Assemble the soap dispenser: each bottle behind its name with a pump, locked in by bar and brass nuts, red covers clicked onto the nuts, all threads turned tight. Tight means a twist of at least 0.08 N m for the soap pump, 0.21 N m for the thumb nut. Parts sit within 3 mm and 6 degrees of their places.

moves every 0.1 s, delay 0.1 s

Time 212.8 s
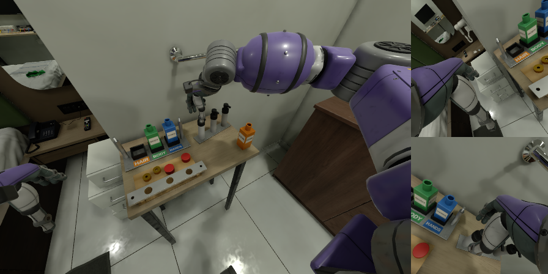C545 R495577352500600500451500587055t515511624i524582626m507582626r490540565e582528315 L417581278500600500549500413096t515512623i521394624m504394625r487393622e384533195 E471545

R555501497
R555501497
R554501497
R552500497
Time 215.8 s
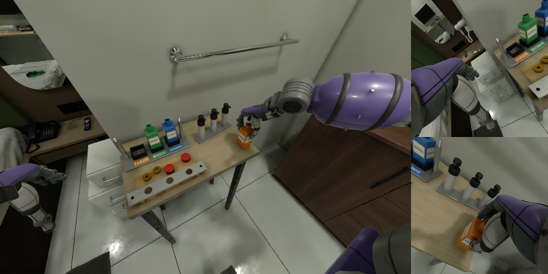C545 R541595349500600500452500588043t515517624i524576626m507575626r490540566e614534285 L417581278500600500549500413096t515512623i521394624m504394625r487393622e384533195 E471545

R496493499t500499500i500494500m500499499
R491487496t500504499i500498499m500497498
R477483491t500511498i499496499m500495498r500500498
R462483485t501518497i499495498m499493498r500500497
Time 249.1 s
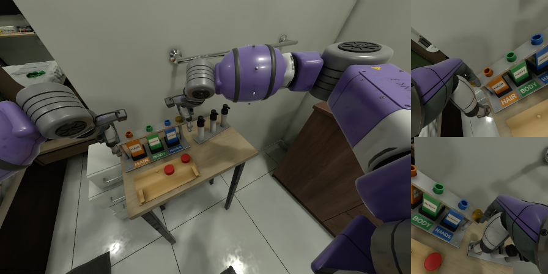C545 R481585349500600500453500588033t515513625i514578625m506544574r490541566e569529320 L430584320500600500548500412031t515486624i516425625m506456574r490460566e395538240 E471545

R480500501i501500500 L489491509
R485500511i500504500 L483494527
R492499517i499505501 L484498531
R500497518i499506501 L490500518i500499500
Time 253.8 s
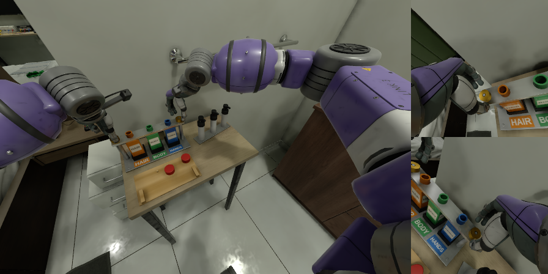C545 R474582359498600501427497568042t515519624i524576626m506577625r490541566e566530321 L423582330498600502572503430041t515480624i523424626m506424625r490460566e401538248 E471545

R500502501500491500500t500499500i500499500m500499500r500500501 L500502501500492501500t500499500i500502500m500502500r500500501
R499502501500491501500t500502500i500499500m500499500 L500502501500492501500t500497500i500502500m500501500r500500501
R499502501500491501500t500499500 L499502501500492500500t500493499i500504499m500503499r500500499e505498506
R500504500501493500500 L500502501501492500500t500499500i500501500m500501500r500500499
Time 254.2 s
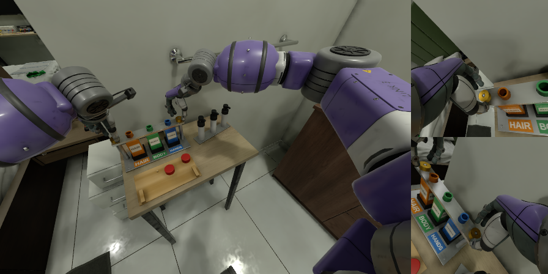C545 R474582359497600502418496556036t515522624i524572625m506573625r490540566e566531321 L423582330497600502580504440037t515480624i523428625m506427625r490460566e403539251 E471545

R500506500500495500500t500499500 L500502500501492501500i500499500r500500499
R500506500500497500500 L500504500500494501500r500500501
R500505500i500501500 L500505500500496500500
R500503500 L500506501500498500500
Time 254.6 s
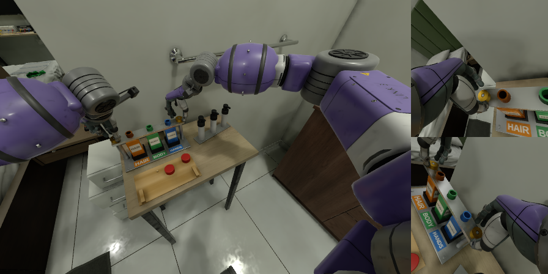C545 R474584359496600502413496550036t515521624i524572625m506573625r490540566e567532321 L423583331496600502586505449035t515478624i523428625m506428625r490460565e405538253 E471545

L500505500
hold
hold
hold
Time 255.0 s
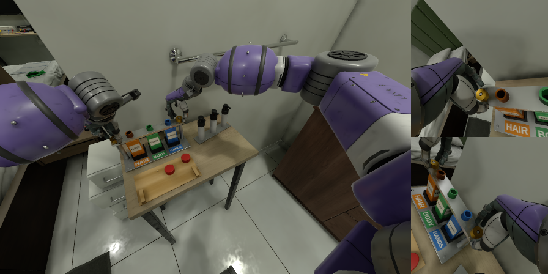C545 R474585359496600502413496549036t515521624i524573625m506573625r490540566e567532321 L423585331496600502587505451036t515478624i523428625m506428625r490460566e406540253 E471545

Rt500504500i500495500m500495500 Lt500495500i500504500m500505500
hold
Rt500504500i500495500m500495500 Li500504500
Rt500504500i500494500m500495500 Lt500497500i500504500m500505500
Ri500495500m500495500 Lt500497500i500504500
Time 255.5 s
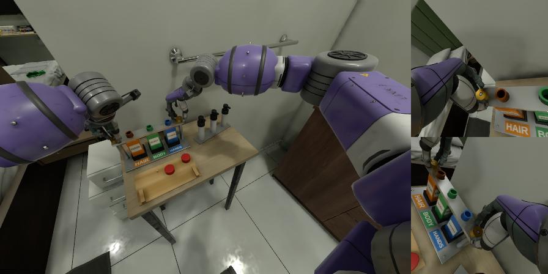C545 R474585359496600502413496549028t515525624i524568626m506568625r490540566e567532321 L423585331496600502587505450027t515474624i523432625m506433625r490460566e406540253 E471545

Rt500499500i500494500m500495500 Lt500497500i500504500m500505500
Ri500494500m500495500 Lt500501500i500504500m500499500
R500500500500501500500t500501500i500499500m500499500 L500500500500501500500t500499500i500501500m500501500
R500501500500508500500t501515496i499494497m499494497r500500499 L500501500500508500500t501486496i499506498m499507497r500500498
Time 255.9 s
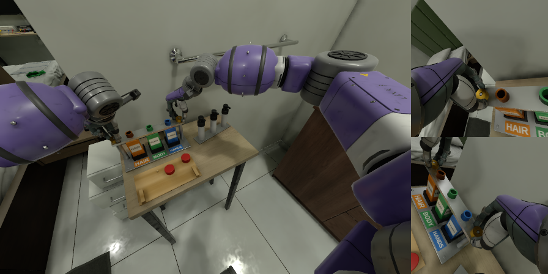C545 R474585359496600502413496549023t515524624i524562626m507564626r490540566e567532321 L423585331496600502587505450023t515473624i524435625m507435626r490460566e406539253 E471545

R500501499500515500500t502529491i498488495m499488494r500500497 L500501500500515500500t502473491i498511496m499513495r500500497
R500501499500520500500t504536485i497482492m499483491 L499501500500519500500
R500500500500521500500t505534486i497483493r500500497e495495501 L499500500500520500500i499511496m500512495r500500497e487496485
R500500500500521500500t506534486i497482493m499482491r500500497 L499500500500521500500t502474491i499512496m500512495r500500497
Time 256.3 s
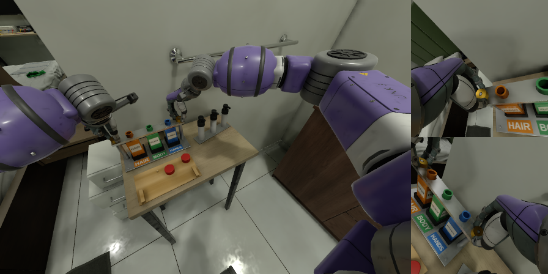C545 R474585359496600503421496561019t514528624i524561625m506563625r490540564e566532321 L423585331496600503579505439019t516471624i523436625m506437625r490460564e402540250 E471545

R500500500500520500500 L499500500500521500500t502471488i498514495m500514494
R500500500500521500500t508534486r500500497 L500500500500521500500t502467486i497515495m499515493r500500497
R500500501500521500500 L500500500500521500500t502466485i497516494m499516493
R501500501500521500500i496487495m500480491r500501497 L499500500501521500500r500499497
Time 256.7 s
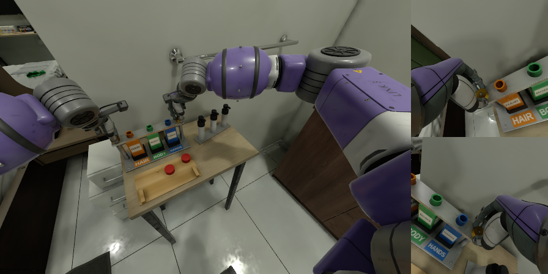C545 R473585359497600504444495583017t513529624i525558624m505564625r490541560e563531322 L423585331497600503555504417019t516471624i524437625m506437625r490460560e398539244 E471545

R502500501500520500500 L499500500501519499500r500499497
R502500501500516499500 L499500501500514499500
R502500501500510499500t509533485m499479489r500501498 L499500501500509500500
R503500501500507500500 L500500501500506500500r500499499
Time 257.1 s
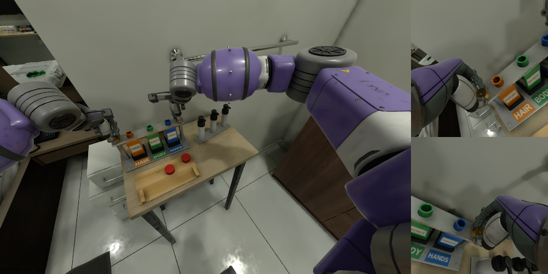C545 R473585359498600504467495594017t511529624i525558624m506565626r490541557e557531323 L423585331499600504532505405018t517470624i523436625m505438625r490459557e395540239 E471545

R503500501500506500500t511534485m499478489r500501499 L500500501500505500500
R503500501500506499500 L500500501500505500500
R500500500500499500500t511533486i496486494 L500500500500499500500t500467485r500499500
hold
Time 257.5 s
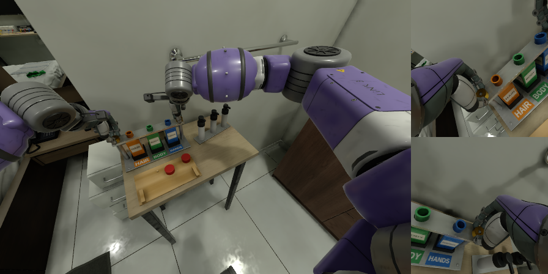C545 R473585359498600505474495596016t511530623i525558625m505565626r490542556e555531323 L423585331499600504525505403018t517470624i523437625m505438625r490458556e394540238 E471545

hold
hold
Rt512533486
Rt510527490i497488495m500482492 L500500501500501500500t499470488i498515495m501514494r500500499
R501500500500501500500t504511497i498495498m500493497 L500500501500506500500t498477491i499512496m501511495
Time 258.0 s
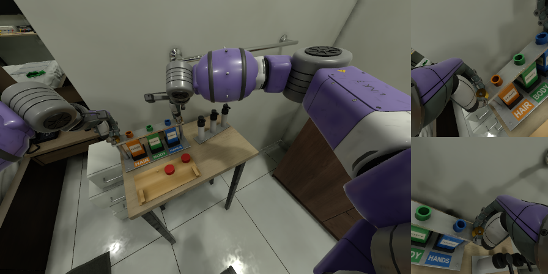C545 R473585359498600505472495596017t512530623i525558625m505565626r490543556e556531323 L423585331499600504527505404018t516470624i523437625m505437625r490457556e394540238 E471545

Rt499500500i500501500m500501500 L500500501500511500500t498475491m501512495
Rt499499500i500501500 L500500501500515500500t499471489i498514496m500514494
Rt500498500i500502500m500501500 L500500501500516500500t500467487i497515495m499515493
Rt500498500i500502500m500501500 L500500501500516500500t501466485i497515494m499516492
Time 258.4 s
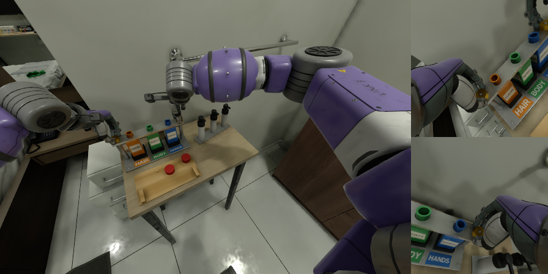C545 R473585359498600505473495596020t512528624i525560625m505567626r490543556e556531323 L423585331499600504514504401019t515471624i524437625m506437625r490457555e394540236 E471545

Rt501495500i499506500m500504500r500500501 L500500500500516500500
Rt502493500i499512500m500508499r500499505 L500500501500516500500
Rt502495500i498512500m501506499 L500500501500516500500
Rt502498500i499507500m501501499r500499505 L500500501501516500500e499499498
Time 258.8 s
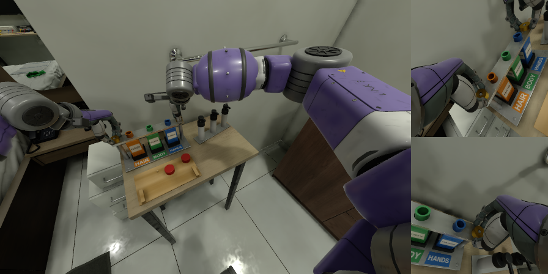C545 R473585359498600505473495596030t513523624i525566625m505571626r490542557e556531323 L423585331500600504492504400019t516471624i523437625m506438625r490457555e393541235 E471545

Ri499501500r500499505 L500500501501515500500
Rr500499505 L500500501500512500500
L501500501500509500500t496466485i498517494m500515493
L501500501500507499500
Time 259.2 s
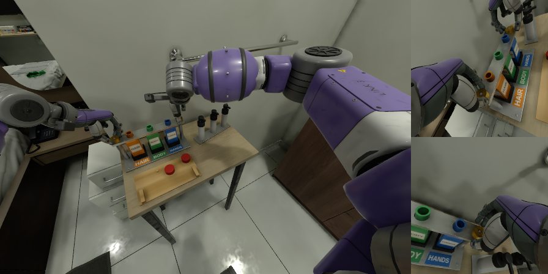C545 R473585359498600505473495596036t514521624i524573625m506572625r490541564e556531323 L422585331501600504473505404019t519471624i523436625m506438625r490457555e393540235 E471545

L501500500500506499500
L501500500500506500500
L502500501500506500500
L502500501500506500500
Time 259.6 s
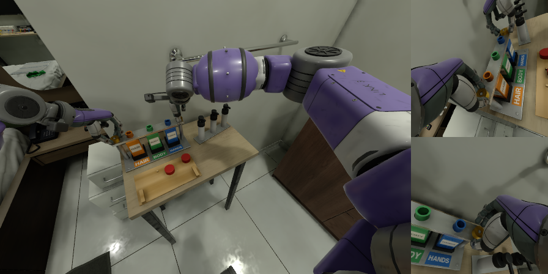C545 R473585359498600505473495596036t514521624i524573625m506572625r490540566e556531323 L422585331502600504465505406019t519471624i524436625m506438625r490457555e393541235 E471545

L501500500500506500500t494466485m499514494
L500500500500500500500
hold
hold
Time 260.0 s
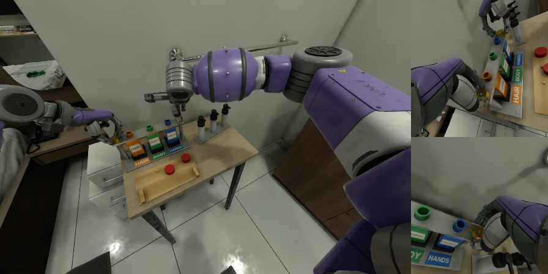C545 R473585359498600505473495596036t514521624i524573625m506572625r490540566e556531323 L422585331502600504460505408019t518471624i524436625m506438625r490457555e393542236 E471545

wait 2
R501500501 Lt497470488i498515495m500513494
R501500502499501499500t501503500i500496500m500496500 Lt496486496i499507498m501506498
R501500502499500499500 Lt500501500i500499500m500499500
Ri500496500m500496500
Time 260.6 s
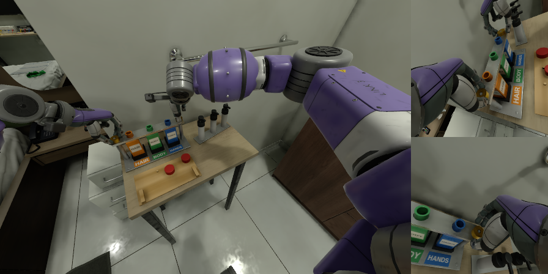C545 R473585359498600505473495596036t514521624i524572625m506572625r490540566e556531323 L422585331502600504463505407019t518471624i524436625m505438625r490457555e393542235 E471545

Rt500503500i500496500m500496500 Lt499501500i500498500m500498500
Ri500496500m500496500 Lt499501500i500498500m500498500
Ri500496500m500496500 Lt499503500i500496500m500496500
R500500500500501500500t500503500i500496500m500496500 Lt497507500i500494500m500491500r500502505
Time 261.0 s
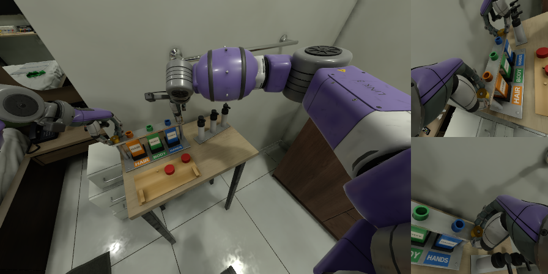C545 R473585359499600504473496596027t515525624i524567625m506567625r490540566e556531323 L422585331502600504462505408023t519473624i524434625m505436625r490457555e393542235 E471545

R500500500500506500500i500496500m500501500 Lm501493500r500502507
R500500500500512500500t500498500i500496500m500501500 Lt498503500r500502508
R500501500500515500500t501505499i500498499m500496498 Lt499500500r500501506
R500501500500515500500t502519495i499492497m499489496r500500498 Lt499499500
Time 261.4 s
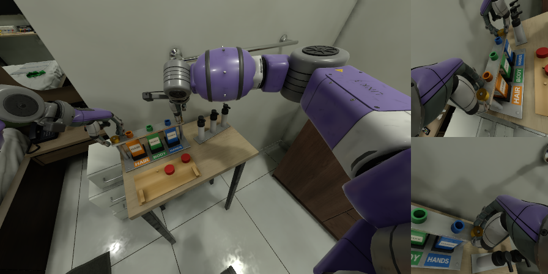C545 R473585359499600504480496598023t515526624i524563626m506566625r490540566e554531323 L422585331502600504462505408037t516480624i524428625m506428625r490459562e393542235 E471545

R500500499500511500500t502521494i498491497m499489496r500500497 Lr500500502
R500500500500508500500t502522493i498490496m499488495
R501500500500506500500t503524492i498488496m500486494r500500497 Lr500500501
R501500500500505500500t504527490i498487495m500484493r500500497
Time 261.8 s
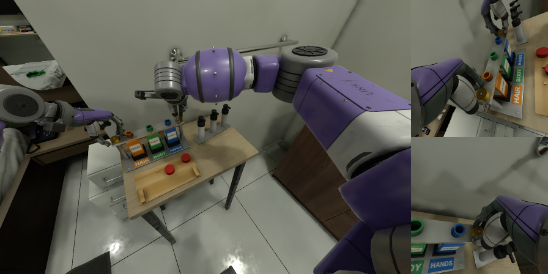C545 R473585359499600504497496600019t514529623i524561625m506565625r490541563e550531323 L422585331502600504462505408036t515479624i524428625m506428625r490460565e393542235 E471545

R501500500500505499500t505530488i497486495m499482493
R501500500500506499500t506532487i497486495m499481492r500500497
R501500500500510500500
R502500500500514500500i497486494m499481491r500501497
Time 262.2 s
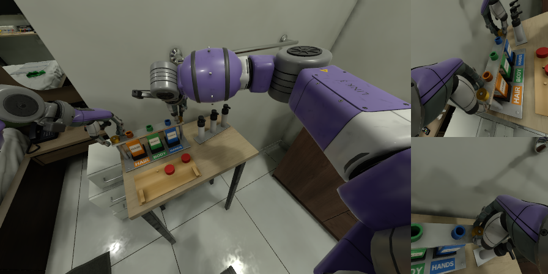C545 R473585359500600504504496600018t513529623i524561625m506565625r490541560e547531323 L422585331502600504462505408036t515479624i524428625m506428625r490460566e393542235 E471545

R501500500500515500500
R502500500500516500500
R503500499500516500500t509531486i497487495r500501498
R503500499500517499500
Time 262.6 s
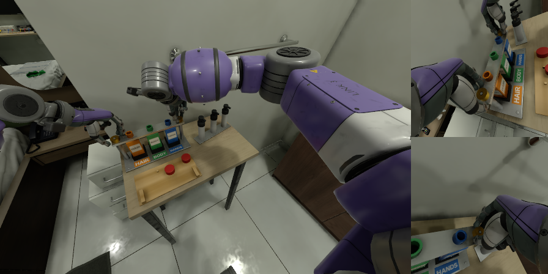C545 R473585359500600504523496597018t511530623i524559624m506565626r490542557e542532323 L422585331502600504462505408036t515479624i524428625m506428625r490460566e393542235 E471545

R503500499500517499500
R502500499500517500500
R502500500500516500500
R502500499499516499500t511531487i497485494m499480490r499501500e485495497
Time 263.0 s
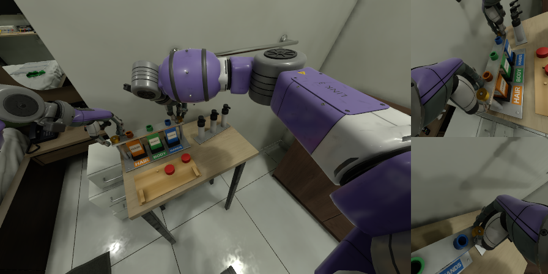C545 R473585359502600504544495590018t511530623i524561625m506565625r490542556e536532323 L422585331502600504462505408036t515479624i524428625m506428625r490460566e393542235 E471545

R502500499499517499500e484491496
R502500499500516500500t514531487e484491497
R500499499500494500500e507503501
R500499499
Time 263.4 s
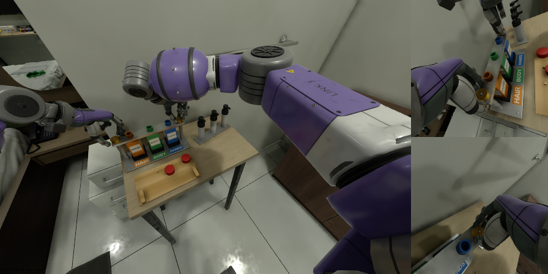C545 R473586359503600504562496578017t509530623i524560625m504565625r489543556e529530321 L422586331502600504462505408036t515479624i524428625m506428625r490460566e393542235 E471545

hold
hold
hold
Rt507517495i498492497m501490496 Lt500506500i500495500m500494500
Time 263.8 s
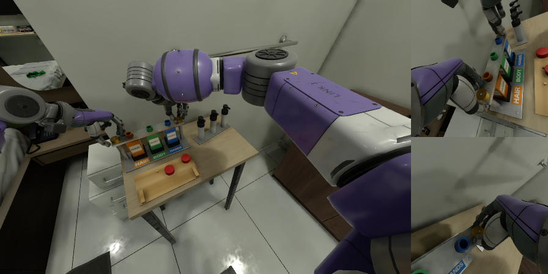C545 R473586359502600504553496585017t511530623i524561625m504564625r489543556e532532322 L422586331502600504462505408036t515479624i524428625m506428625r490460566e393542235 E471545

Rt501500500i500499500m500499500
Rt500499500i500501500m500501500 Lt500505500
R500499500t500499500i500502500m500501500 L500499500i500498500
R500493499500500500500t501498500i500502500m500501500 L500495500
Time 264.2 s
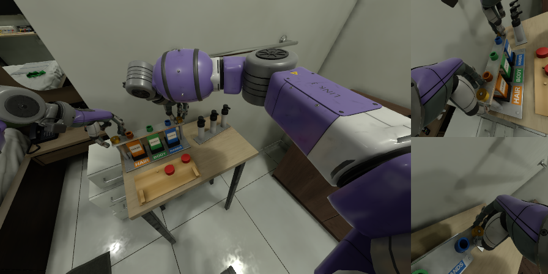C545 R473586359502600504553496584020t511529623i525562625m504565626r489543556e532532322 L422586331502600504462505408045t515483624i524423625m506423625r490460566e393542235 E471545

R501486498500498500500t501498500i500502500m500502500 L501490499
R502480492500492500500t502492500i500509500m500509499r500498504 L503485496500497500500
R504480485500486500500t502489500i499513500m501512499r501497506 L505484491500494500500
R506487478499482500500t502491501m502509500r501498507 L510489484499490500500
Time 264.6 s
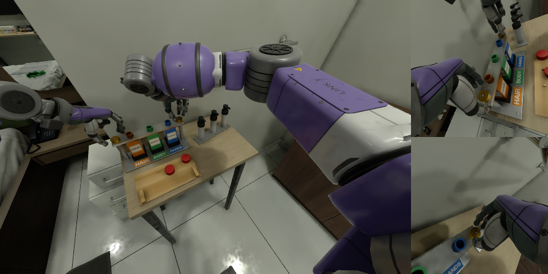C545 R473581358502600504550496587027t512525623i525566625m504569625r489543556e534530322 L423582330502600504463505407047t515484624i524422625m506422625r490460566e393540235 E471545

R507498475499481500500t502495501r500499506 L515498477499488500500
R506505475499480500500i500502500r500500504 L517503474499486500500
R506509476499481500500r500500503 L517507475499485500500
R506511477498481500500 L516509476499484500500
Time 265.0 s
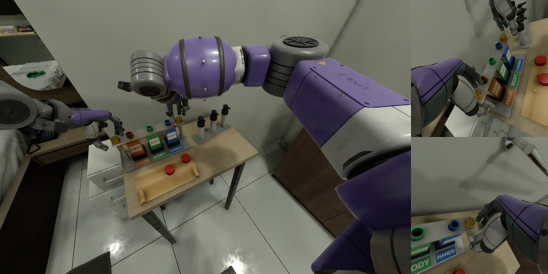C545 R476579349501600504525496597046t514516624i524577625m506578625r490540564e544528323 L428580322501600504479504402047t515484624i524422625m506422625r490460566e390538229 E471545

R506512478498481500500 L516510476498484500500
R505513480499481500500 L515512477498485500500e498502496
R505515481499481500500 L514514479499485499500e500503499
R504518483499481500500 L513518481499485499500
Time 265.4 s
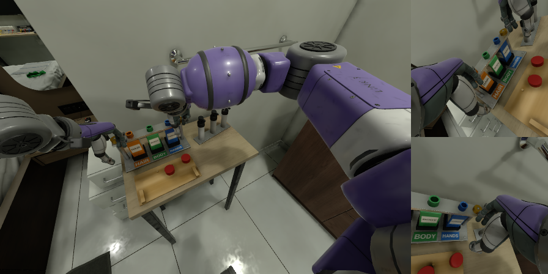C545 R478583340500600502502498600047t515516624i524577625m506578625r490540566e553530323 L434583314500600503498503400047t515484624i524422625m506422625r490460566e389540226 E471545

R504520485499481500500 L512521483499484500500
R503523487499481500500 L510526486499485500500
R503525489499481500500 L508528489499485500500
R502528491499481500500 L505529492499487500500
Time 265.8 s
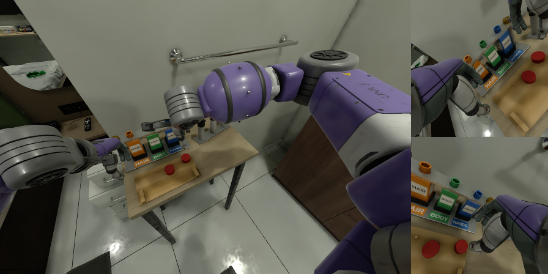C545 R479591333500600502471499596047t515516624i524577625m506578625r490540566e561533322 L439592305500600502522502402047t515484624i524422625m506422625r490460566e390544227 E471545

R502529494499482500500 L503526495499489500500
R501523497499486500500 L502520498499492500500
R501518499500490500500 L501514499499495500500e503505505
R500509500500495500500
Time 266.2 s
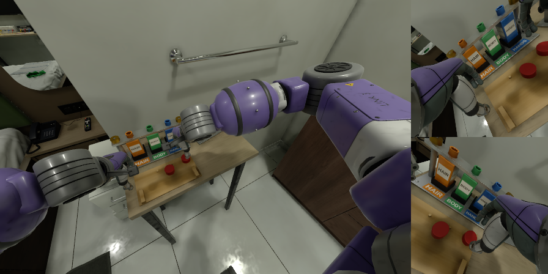C545 R480602330500600500449500586047t515516624i524577625m506578625r490540566e566538321 L441603303500600500538500407047t515484624i524422625m506422625r490460566e392551230 E471545

hold
L500500500500500500500
R500500500
R500501500
R500505500
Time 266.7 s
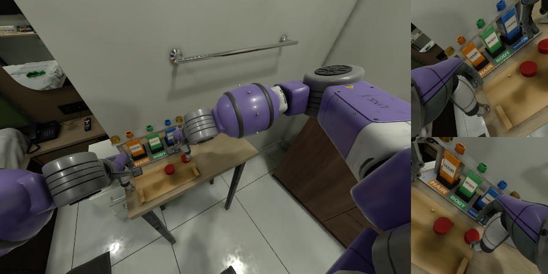C545 R480604330500600500445500584047t515516624i524577625m506578625r490540566e567539320 L441604303500600500539500408047t515484624i524422625m506422625r490460566e392551231 E471545

R500509500
R501513501500499501500
R501515500
R501513500500500500500
